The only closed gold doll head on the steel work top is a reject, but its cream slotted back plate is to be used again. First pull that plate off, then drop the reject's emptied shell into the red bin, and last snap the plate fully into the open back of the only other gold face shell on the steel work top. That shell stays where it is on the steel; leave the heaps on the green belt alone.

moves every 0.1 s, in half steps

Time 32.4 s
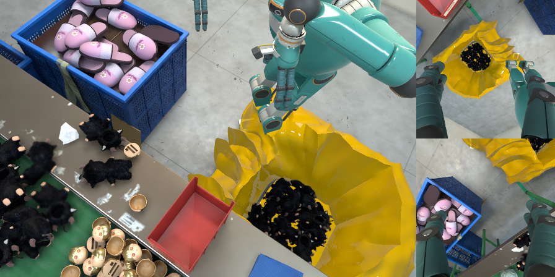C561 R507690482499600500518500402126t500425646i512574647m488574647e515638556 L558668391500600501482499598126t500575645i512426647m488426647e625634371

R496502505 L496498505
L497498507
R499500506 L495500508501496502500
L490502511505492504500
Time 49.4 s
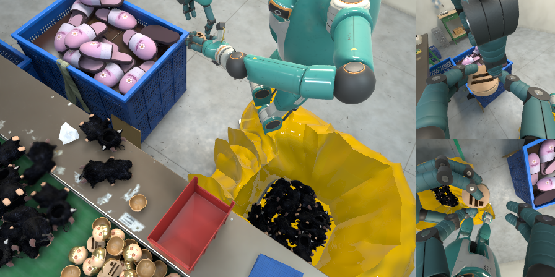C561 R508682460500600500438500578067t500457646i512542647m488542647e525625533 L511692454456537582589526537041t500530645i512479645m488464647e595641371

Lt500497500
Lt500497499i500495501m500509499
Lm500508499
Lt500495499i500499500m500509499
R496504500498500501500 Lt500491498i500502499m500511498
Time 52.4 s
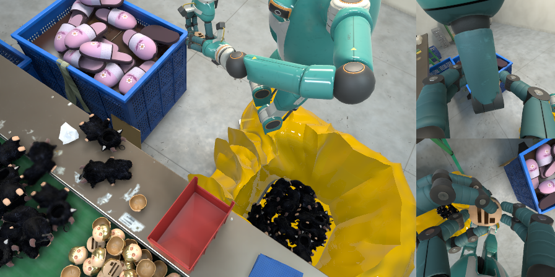C561 R508692455489599496446497584047t500466645i512531646m488531646e525628531 L511692454456537582589526537043t500531646i512473646m488467647e595641371

Rt500529490i500479495m500480495 Lt500496499i500501500m500506499
Rt500533488i500475493m500475493 Lt500495499m500507499
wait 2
Lt500498500m500504500
Lt500499500m500501500
Lt500502500i500498500m500499500
Lt500503500i500496500m500497500
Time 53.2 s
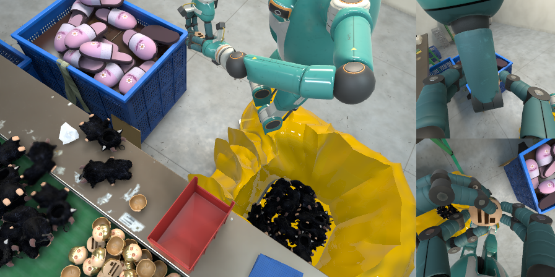C561 R507692455489599497447497584046t500467645i512530646m488530646e525628531 L511692454456537582589526537045t500532646i512473646m488466647e595641371

Lt500504500i500495500m500496500
Lt500507500i500490500m500493500
Lt500508499i500489500m500493499
Lm500497499
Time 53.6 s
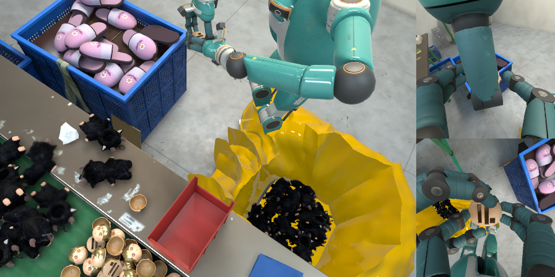C561 R507692455489599497446497584046t500467645i512531646m488530646e525628531 L511693454456537582589526537061t500539645i512463646m488459647e595641371

Lt500503500
Lm500501500
R498500504496500498500 L498502504501500502500t500503500i500496500m500498500
R498500504492500495500 L501506497505500504500
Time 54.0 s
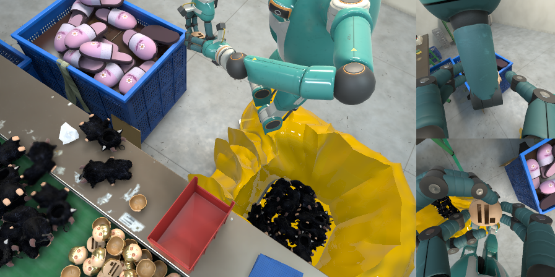C561 R508692455490599495446499584046t500467645i512531646m488530646e525628531 L511693454455536582589527537066t500542645i512459646m488459646e595642370

R496500505485498491500 L503510491512500507500t500504500i500495500m500496500
R495500503475496487500 L506512484516500511500t500503500
R495500503471496485500e476516551 L507514481518500512500
R497500502470496483500 L505512482519500514500
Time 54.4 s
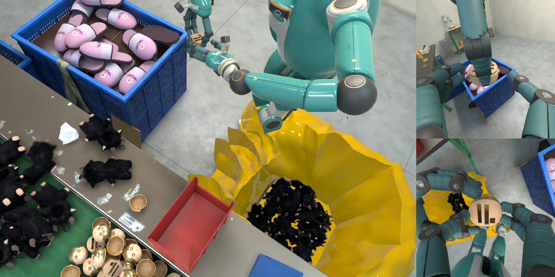C561 R508692454499597477445519581046t500467645i512531646m488530646e520631540 L513695449453522585587529540073t500546645i512455646m488456646e599649368

R497502502470496483500 L504510488521502515500
R495504503471498485500 L501510490521502515500
R497502502471498485500 L501510490519500514500
R497500502470496483500 L502510492519500514500
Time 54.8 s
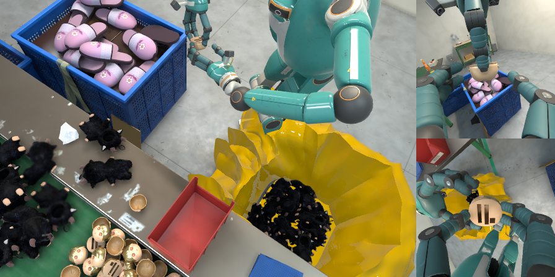C561 R508692453511590457447541574046t500467645i512531646m488530646e516638550 L514697446452503588584532545073t500546645i512455646m488455646e600657367

R495502503470496483500 L502506492520502513500
R495502503470496483500 L502506492521502515500e500544500
R497502502470496483500 L501506494520502516500
R496502500471496485500 L501506497519502514500
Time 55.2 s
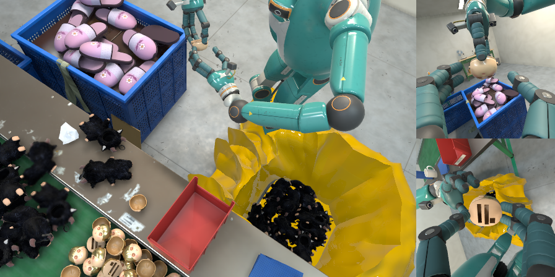C561 R508692451522576439451563560046t500467645i512531646m488530646e513649559 L515697443454484587580534549073t500546645i512455646m488455646e600666367

R497504502471496485500 L497502499519502514500
R497502502470496483500 L496504500519502514500
R497502502470496483500 L495506503519502514500
R496502500470496483500e502558518 L496504505519504514500
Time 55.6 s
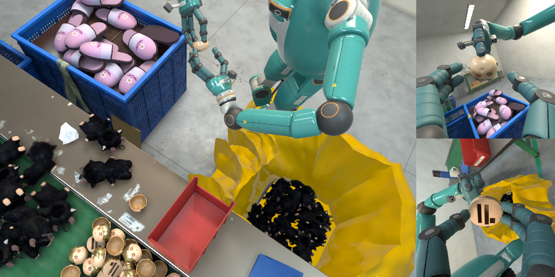C561 R508692450532559426457579544046t500467645i512531646m488530646e512662565 L515698442458466584578535553073t500546645i512455646m488455646e597675369

R496504500474498486500 L494504506518504512500
R497502502479498490500 L494506506516502511500
R496502505486498493500 L493504504512502507500
hold
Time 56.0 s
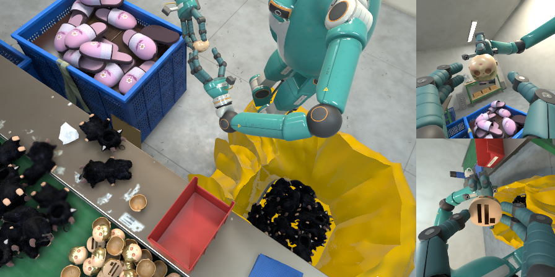C561 R508693450537546419462587532046t500467645i512531646m488530646e513671567 L514698442463455581576535555073t500546645i512455646m488455646e594683371

R496500505 L496500505
hold
hold
L491494515500500500500t500497500i500502500m500502500
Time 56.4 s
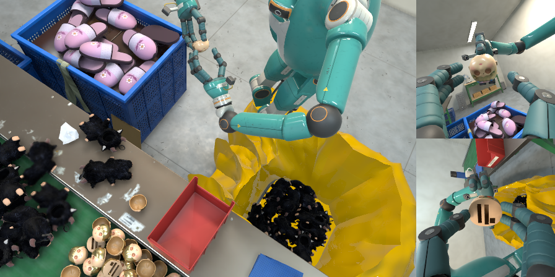C561 R508693450537546419462587532046t500467645i512531646m488530646e513672567 L514698442463455581576535555073t500546645i512455646m488455646e593683372

L485490524501500502500t500490500i500508500m500508500
L484488527t500493500i500505500m500505500
L485490521501500502500t500481497i500515499m500515499
L489494516t500501500i500501500m500501500
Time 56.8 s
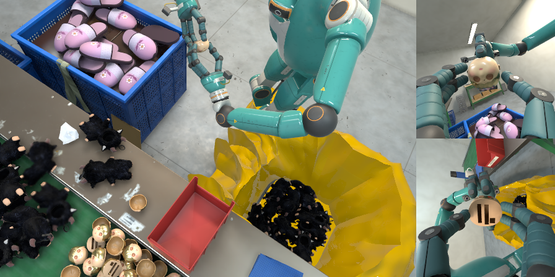C561 R508693450537546419462587532046t500467645i512531646m488530646e513672567 L512696446463453580576535555049t500532644i512465646m488466646e591684373

L492496513m500498500
Lt500509501i500495500m500494500
L494500506t500504500m500497500
Lt500495500i500504500m500504500
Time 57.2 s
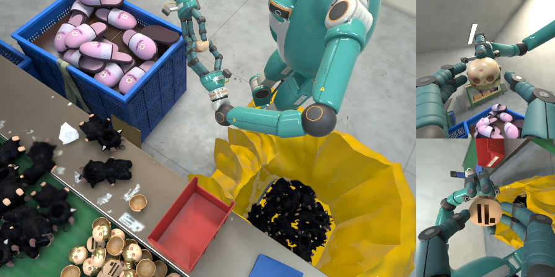C561 R508693450537546419462587532046t500467645i512531646m488530646e513672567 L512695447463453580576535555062t500540645i512461646m488461646e591684373

Lt500488500i500512500m500512500
hold
Lt500491498i500507499m500507499
Lt500477493i500518496m500516496
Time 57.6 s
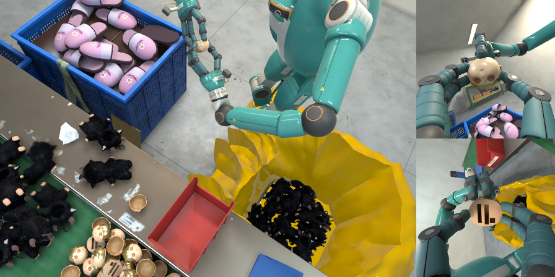C561 R508693450537546419462587532046t500467645i512531646m488530646e513672567 L511695447463453580576535555046t500532645i512467647m488469646e591684373

Lt500463484i500529491m500527491
Lt500462482i500532489m500529490
R496500505499500498500 Lt500460480i500536487m500533488
hold
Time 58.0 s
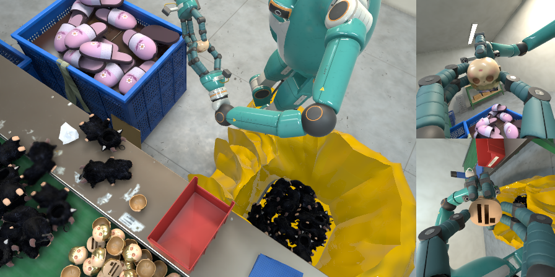C561 R508693450537546419463587532046t500467645i512531646m488530646e513672567 L512695447464453580576535555044t500529645i512467646m488469646e591684373

Lt500461481
hold
Rt500532489i500475493
hold
L494502506
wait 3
Rt500516496i500487497m500487497
Rt500499500i500499500m500499500
Rt500499500i500501500m500501500
Rt500498500i500502500m500502500
Rt500497500i500503500m500503500
R496502505t500497500i500503500m500503500
Ri500503500
hold
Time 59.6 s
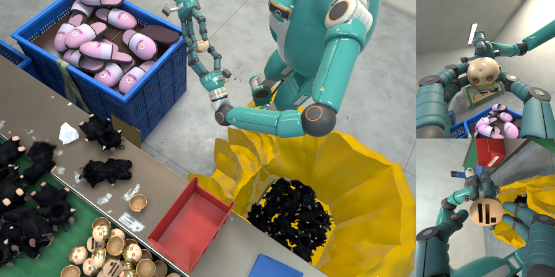C561 R508693450537546419463587532056t500462645i512536646m488535646e513672567 L511696447463453580576535555044t500529645i512467646m488469646e591684373

R492498510t500497500i500504500m500504500
R490494518t500497500m500504500
R486492523495496508500t500497500
R486492523490490518500m500502500
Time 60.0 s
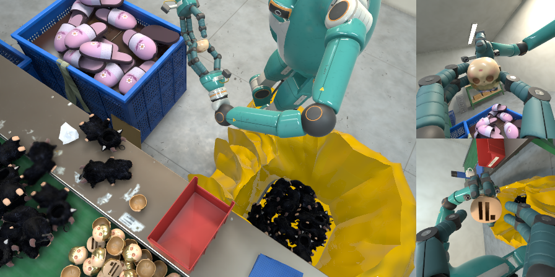C561 R507691452537546419460587531062t500460645i512539646m488539646e513672568 L511696447463453580576535555044t500529645i512467646m488469646e591684373

R490494518482478538500
R493498512469464563500
R494502506461454580500
R496502505458452587500e506524494
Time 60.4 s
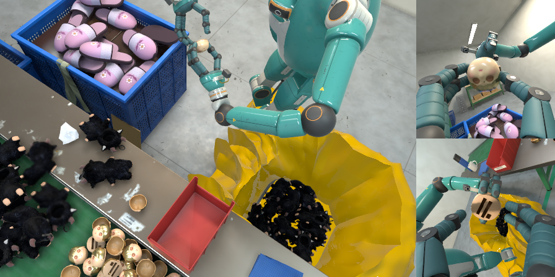C561 R506691453537546419423564500063t500459645i512540646m488540646e514676569 L511696447463453580576535555044t500529645i512467646m488469646e591684373

R496500505458452587500
R496500505460452585500
R496502505459452584500
R497500507457452585500e506520494
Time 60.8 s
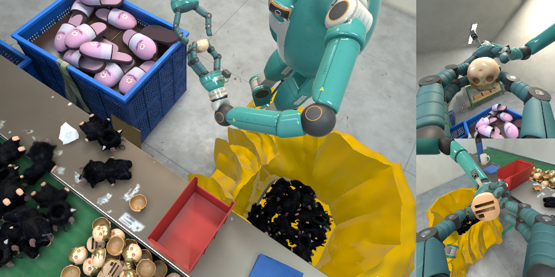C561 R506690453537546419409499458064t500459645i512540646m488540646e516682567 L511696447463453580576535555044t500529645i512467646m488469646e591684373

R497500507458452587500
R496500505459452588500
R498502504460452585500
R498500504460452585500
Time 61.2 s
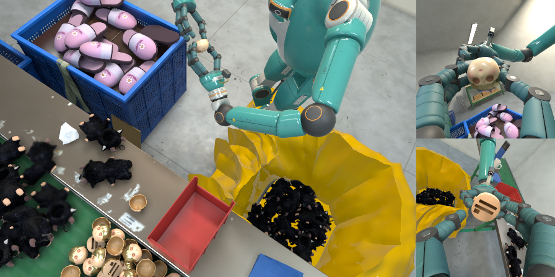C561 R506690453537546419452435441064t500459645i512540646m488540646e517686565 L511696447463453580576535555044t500529645i512467646m488469646e591684373

R497500507460452585500
R497500507459452584500e504512495
R497502507458452587500
R498500504458452587500
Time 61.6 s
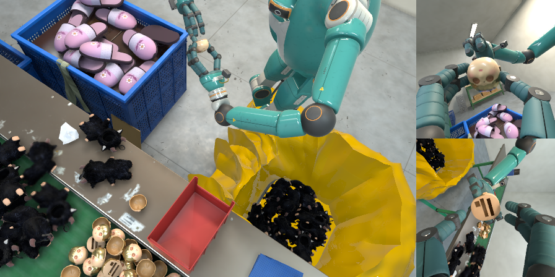C561 R506691454537546419524411461064t500459645i512540646m488540646e518689564 L511696447463453580576535555044t500529645i512467646m488469646e591684373

R500500500467462571500
R502504496478478547500
R506506494489490526500
R505508492494494513500
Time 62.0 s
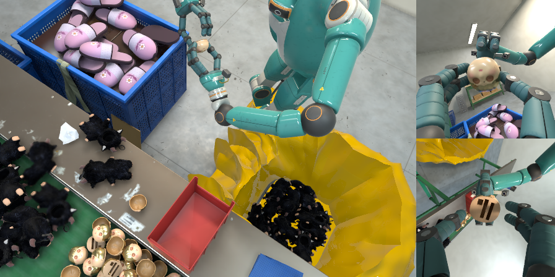C561 R507691452535546418563424484064t500459645i512540646m488540646e519692562 L511696447463453580576535555044t500529645i512467646m488469646e591684373

R503506493497496507500
R501504497
hold
hold
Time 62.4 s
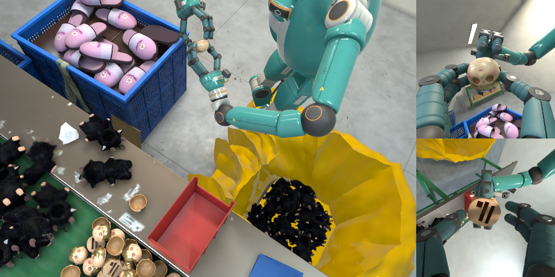C561 R508692450535546419566426486064t500459645i512540646m488540646e519692560 L511696447463453580576535555044t500529645i512467646m488469646e591684373

hold
R495504503t500503500i500498500m500498500
R493504504497500499500t500511499i500492500m500492500
R495504503t500507500
Rt500510501i500489501m500489501
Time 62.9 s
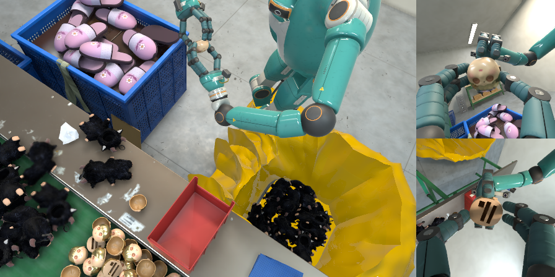C561 R508693450535545418565426487051t500466645i512534646m488534646e520693560 L511696447463453580576535555044t500529645i512467646m488469646e591684373

Rt500513498i500490499m500490499
Rt500529490i500479495m500480495
Rt500541480i500469489m500471489
Rt500539481
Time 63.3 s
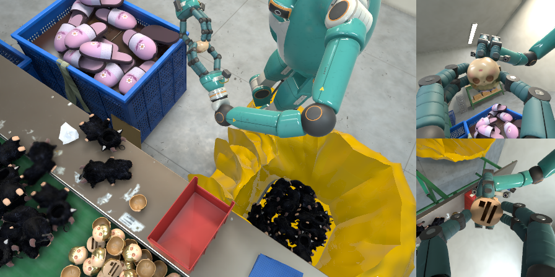C561 R508693450535546418565426487045t500469645i512532647m488531646e520693560 L511696447463453580576535555044t500529645i512467646m488469646e591684373

Rt500541481i500466488m500467488 Lt500462482i500536486
Rm500466488
Ri500465487
hold
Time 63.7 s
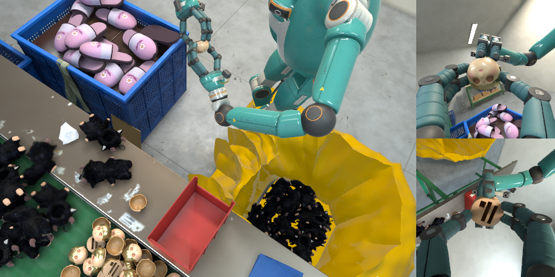C561 R508693450535546418565426487044t500470644i512532646m488531646e520693560 L511696446463453580576535555044t500529645i512467646m488469646e591684373

R498500504
R497498507 L497500507
R497496509
R495496510 L498502504
R493494514 L498504501
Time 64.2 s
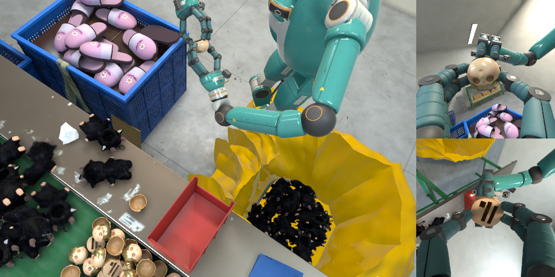C561 R508692450535545418565426487044t500470644i512532646m488531646e520693561 L511696446463453580576535555044t500529645i512468646m488469646e591684373

R490494518 L501504497
R490492521 L501504494
R491492523 L503506493
R490492521 L501508494
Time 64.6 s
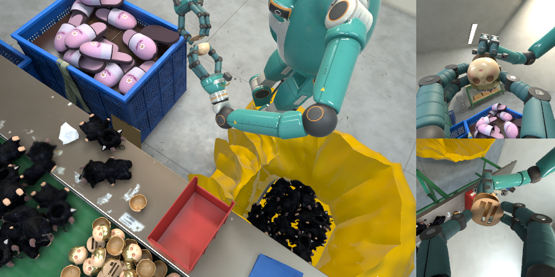C561 R506690454535545418565426487044t500470644i512532646m488531646e519692563 L512697444463453580576535555044t500529645i512468646m488469646e592684373

R491496515 L499504498
R494498509
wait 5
L499500506
hold
